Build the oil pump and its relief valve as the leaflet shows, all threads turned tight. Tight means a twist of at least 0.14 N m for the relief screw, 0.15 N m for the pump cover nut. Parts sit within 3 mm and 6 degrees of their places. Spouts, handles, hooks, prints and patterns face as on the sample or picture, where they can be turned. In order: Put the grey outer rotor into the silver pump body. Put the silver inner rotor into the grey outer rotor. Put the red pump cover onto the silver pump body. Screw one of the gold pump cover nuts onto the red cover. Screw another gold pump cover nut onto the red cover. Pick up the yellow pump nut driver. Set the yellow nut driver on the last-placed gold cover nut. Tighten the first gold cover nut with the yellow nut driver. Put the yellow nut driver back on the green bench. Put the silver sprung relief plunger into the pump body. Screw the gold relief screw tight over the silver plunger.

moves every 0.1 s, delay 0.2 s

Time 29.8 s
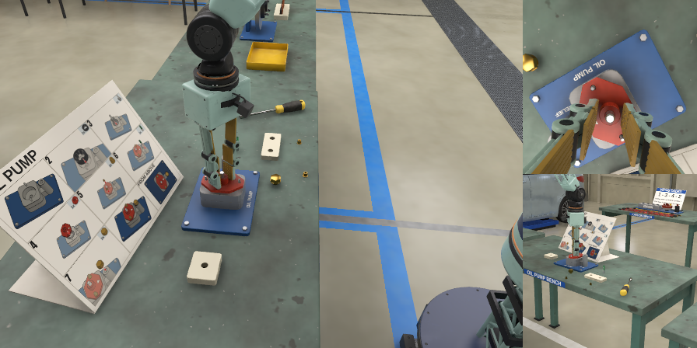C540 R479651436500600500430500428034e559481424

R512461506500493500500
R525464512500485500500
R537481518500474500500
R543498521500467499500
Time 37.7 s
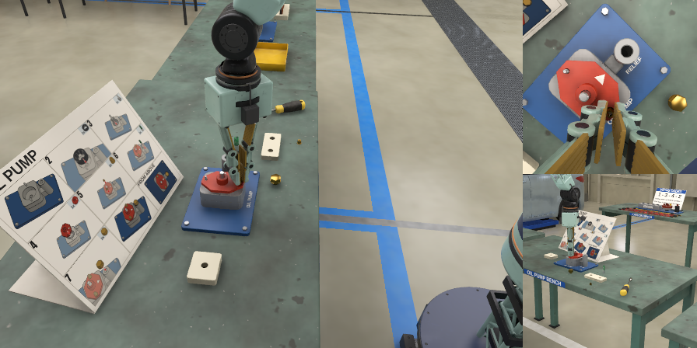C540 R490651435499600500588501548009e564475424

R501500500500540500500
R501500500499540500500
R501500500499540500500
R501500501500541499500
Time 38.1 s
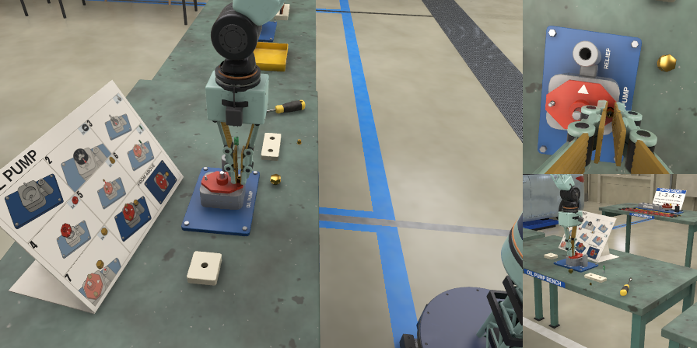C540 R490651435499600501598501480009e564475424

R501500500500541499500
R501500500500540500500
R501500500499540500500
R501500500500541500500
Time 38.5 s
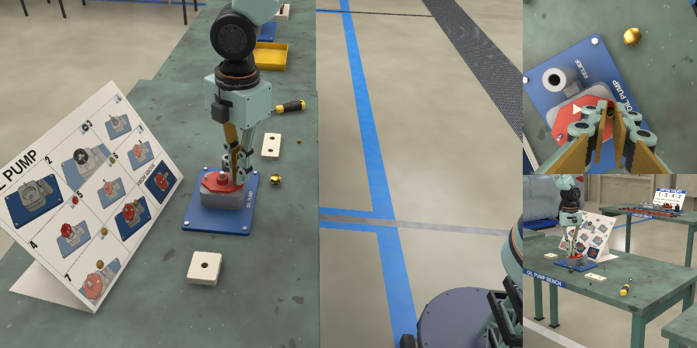C540 R490651435500600500567500426009e564475424

R501500500500541500500
R501500500500540500500
R501500500499540499500
R501500500499540500500
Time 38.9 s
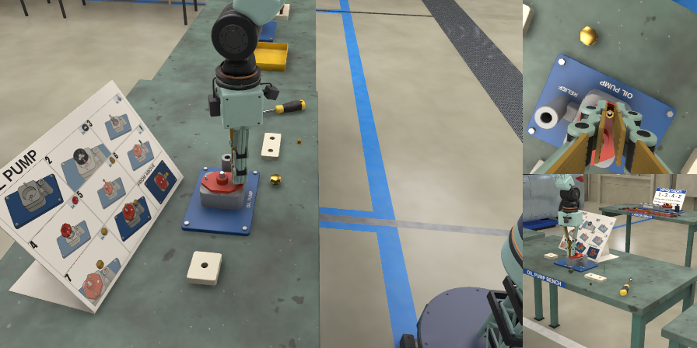C540 R490651435499600501519501402009e564475424

R501500500500541500500
R501500500500541500500
R501500500499540499500
R501500500499540500500
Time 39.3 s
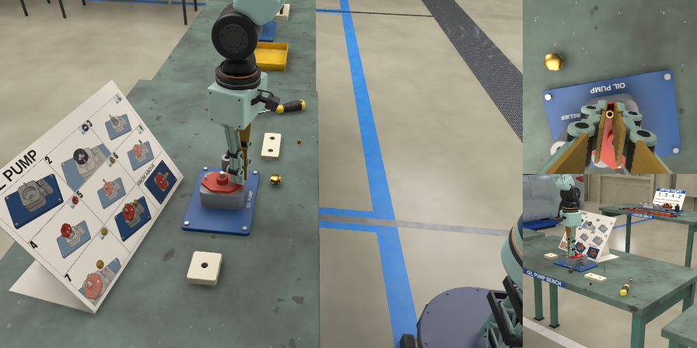C540 R490651435499600500458500409009e564475424

R501500500500540500500
R501500500500540500500
R501500500499540500500
R501500500499540500500
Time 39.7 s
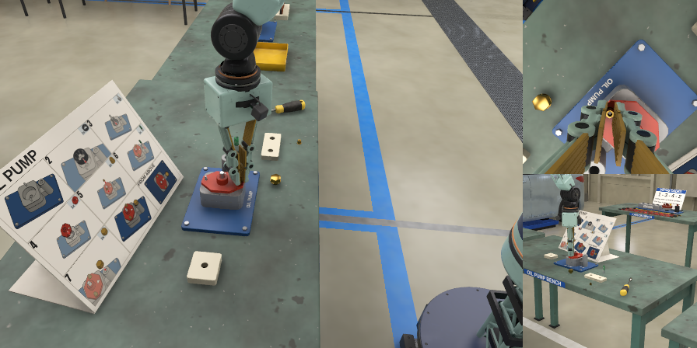C540 R490651435499600500409500458009e564475424

R501500500500541499500
R501500500500540499500
R501500500500540500500
R501500500500540500500
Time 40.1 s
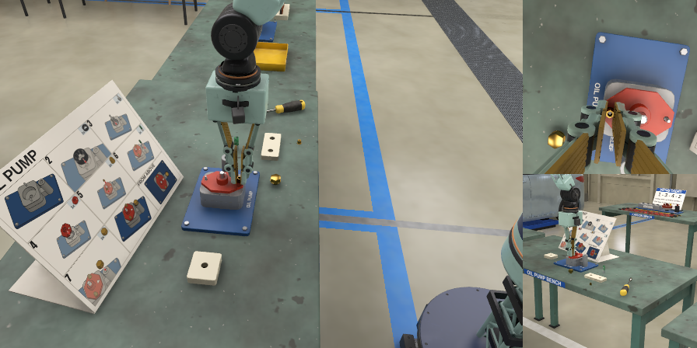C540 R490651435500600500402500519009e564475424

R501500500500540500500
R501500500500540500500
R501500500500541500500
R501500500499541500500
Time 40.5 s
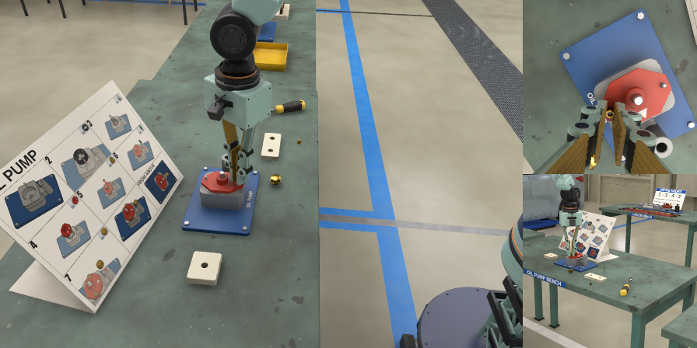C540 R490651435500600500432500573009e564475424

R501500500499531500500
R501500500500514500500
hold
hold
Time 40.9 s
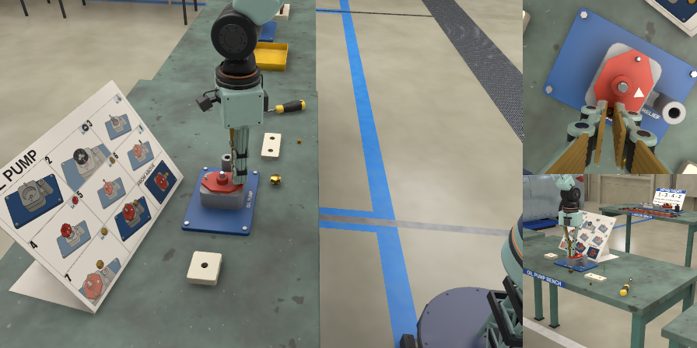C540 R490651435499600500482500598009e564475424

R500500500500500500500
hold
hold
hold
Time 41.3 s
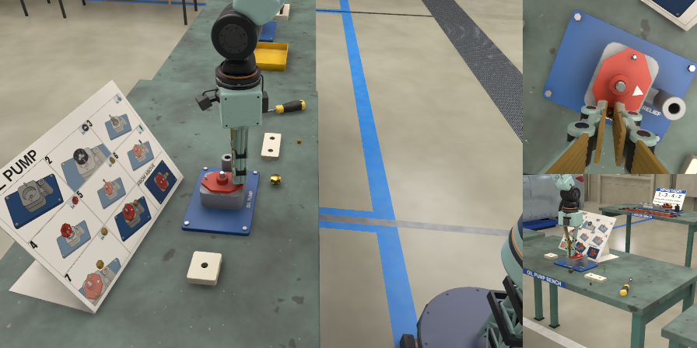C540 R490651435499600500486500599009e564475424

R500500500500500500510
R500500500500500500504
hold
hold
R500500500500499500500
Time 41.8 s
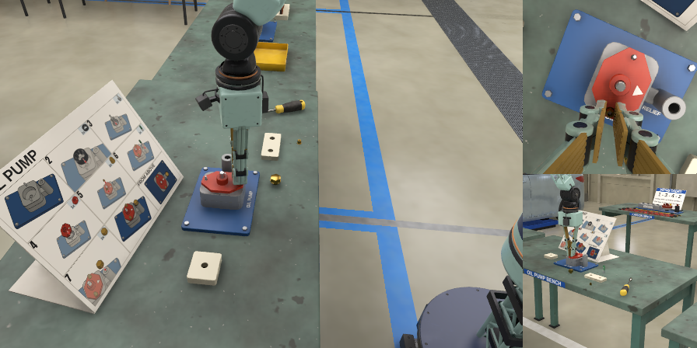C540 R490651435499600500486500599012e564475424

R500500500500487499500
R500500500500472499500
R500500500500465500500
R501500500500463500500
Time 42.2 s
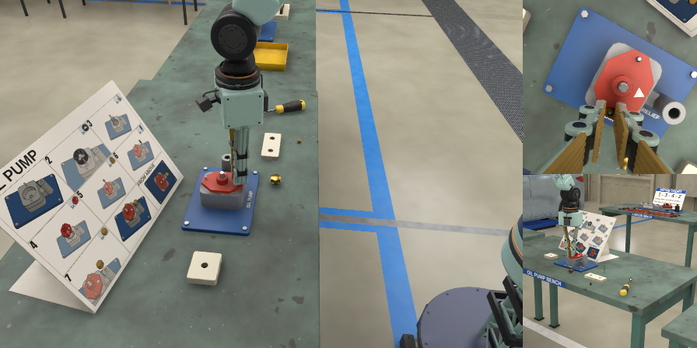C540 R490651435500600500471500596013e564475424

R501500500500461500500
R500500500500460500500
R500499500500460500500
R500500500500460500500
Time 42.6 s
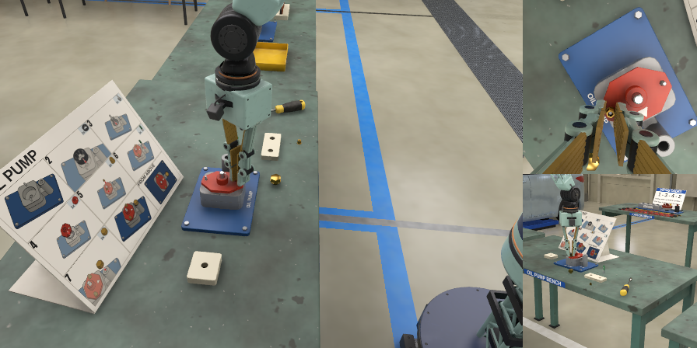C540 R490651435500600500423500564013e564475424

R500500500500460500500
R500500500500460500500
R500500500500460500500
R500500500500460500500
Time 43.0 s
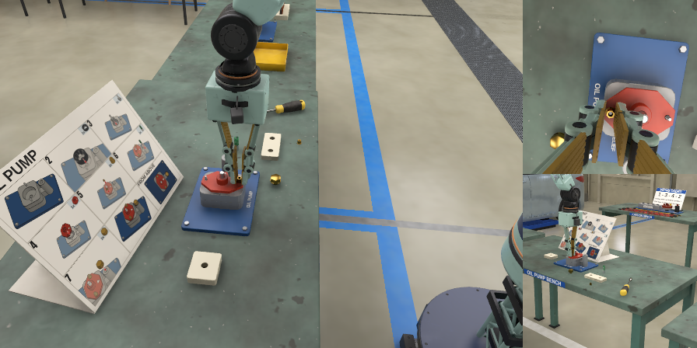C540 R490651435500600500400500507013e564475424

R500500500500460500500
R500500500500460500500
R500500500500461500500
R500500500501460500500
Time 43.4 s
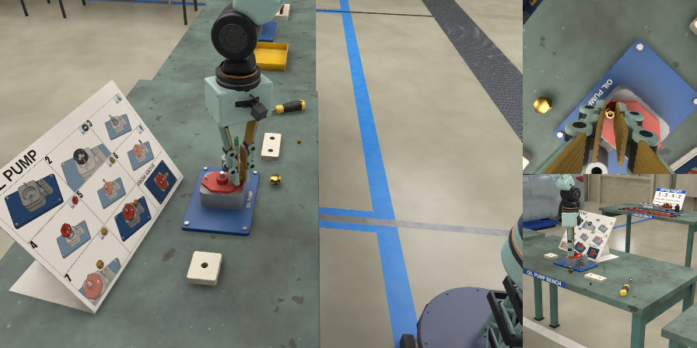C540 R490651435500600500411499454013e564475424

R500500500501460500500
R500500500500460500500
R500500501500460500500
R500500500500461500500
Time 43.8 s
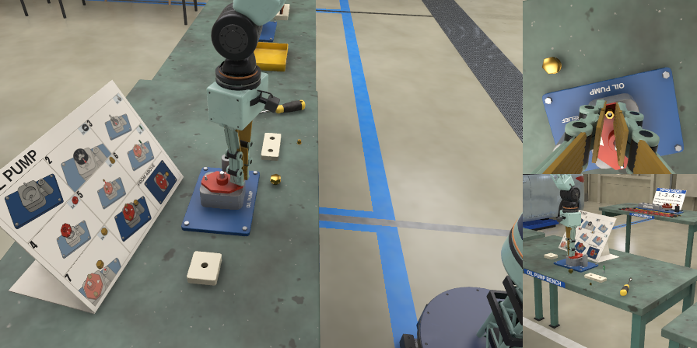C540 R490651435500600500454500411013e564475424

R500500500500461500500
R500500500500460500500
R500500500500460500500
R500500500501460500500
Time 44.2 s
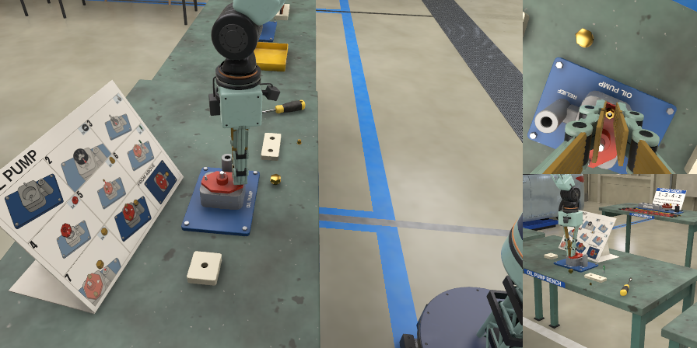C540 R490651435499600500522500402013e564475424

R500500500501460500500
R500500500500460500500
R500500500500460500500
R500500500500461500500
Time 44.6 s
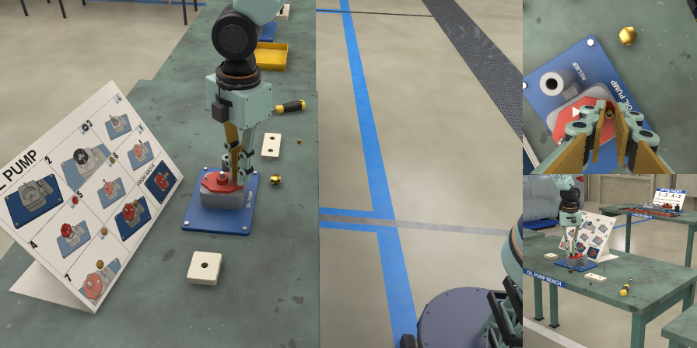C540 R490651435499600500574501433013e564475424

R500500500500460500500
R499500500500460500500
R500500500500460500500
R500500500500460500500
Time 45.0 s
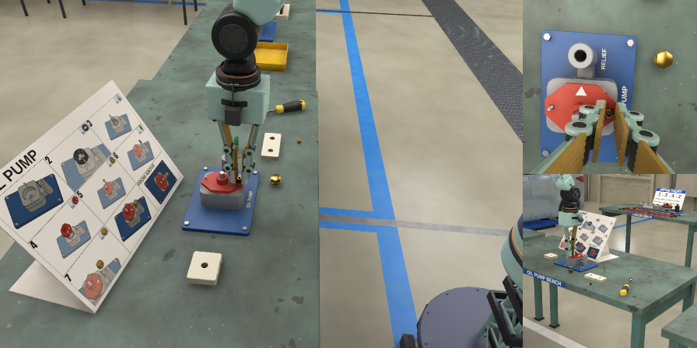C540 R490651435499600500598501481013e564475424

R500500500500461500500
R500500500500461500500
R500500500501472500500
R500500500500489500500
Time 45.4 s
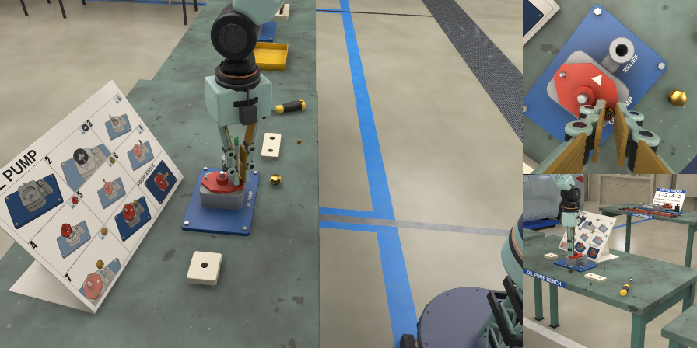C540 R490651435500600500588500548013e564475424

hold
hold
R500500500500501500487
hold
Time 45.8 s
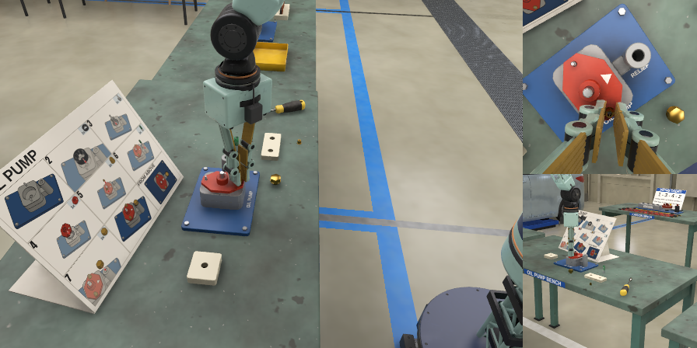C540 R490651435500600500578500563013e564475424

hold
hold
hold
R501500500500512500500
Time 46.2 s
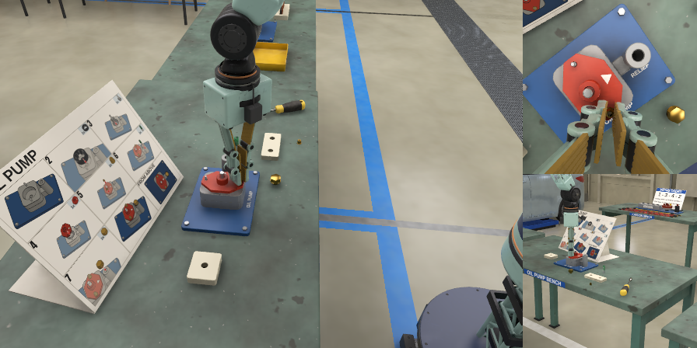C540 R490651435500600500578500563009e564475424

R501500500500529500500
R501500500500538500500
R501500500500540499500
R501500500500540499500
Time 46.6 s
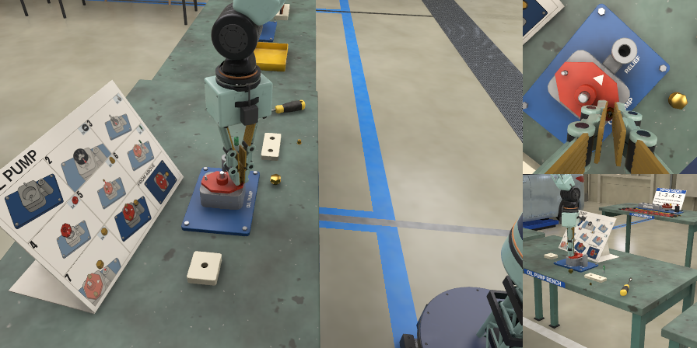C540 R490651435499600500589501545009e564475424

R501500500500540500500
R501500500500540500500
R501500500499541500500
R501500500499541500500
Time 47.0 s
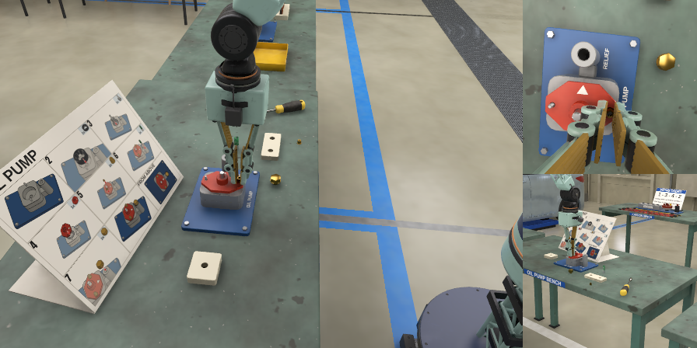C540 R490651435499600501597501477009e564475424

R501500500500540500500
R501500500500540499500
R501500500500540499500
R501500500499540500500
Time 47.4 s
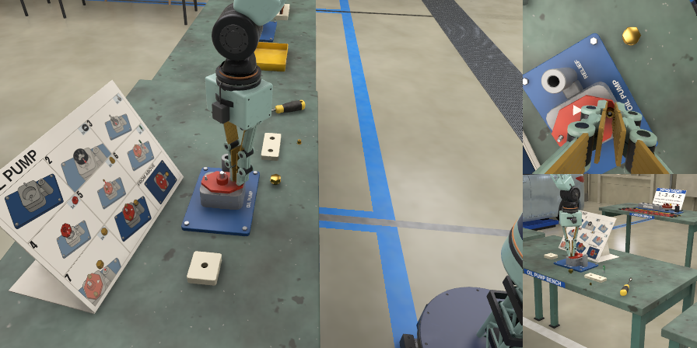C540 R490651435499600500572501430009e564475424

R501500500500540500500
R501500500500540500500
R501500500500540499500
R501500500499541500500
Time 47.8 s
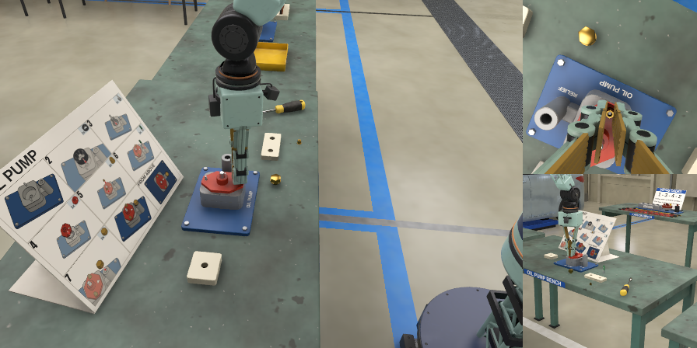C540 R490651435499600500518500402009e564475424

R501500500499541500500
R501500500500540500500
R501500500500540499500
R501500500500540500500
